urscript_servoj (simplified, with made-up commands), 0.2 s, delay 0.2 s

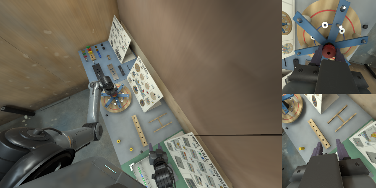R joints 21 47 -112 133 57 -57 26, 199 -80 225, 45 32 -83, 43 -89 -11, 46. L joints 6 1 36 86 -68 -93 -85, 393 398 138, 0 0 -100, -89 45 0, 42. Torso joints 681. Base. Head 29 68. Camera 210 28 969, 33 18 -93, 48 -88 0
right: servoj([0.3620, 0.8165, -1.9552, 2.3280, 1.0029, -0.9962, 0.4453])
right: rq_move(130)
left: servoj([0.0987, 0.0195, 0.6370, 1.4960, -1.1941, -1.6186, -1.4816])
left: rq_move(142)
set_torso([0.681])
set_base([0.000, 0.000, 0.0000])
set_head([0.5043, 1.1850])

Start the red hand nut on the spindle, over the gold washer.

right: servoj([0.3672, 0.6306, -1.9798, 2.1975, 0.9939, -0.8945, 0.2466])
left: servoj([0.0891, 0.0269, 0.6232, 1.4946, -1.1717, -1.6057, -1.7720])
left: rq_move(109)
set_head([0.5019, 1.1849])
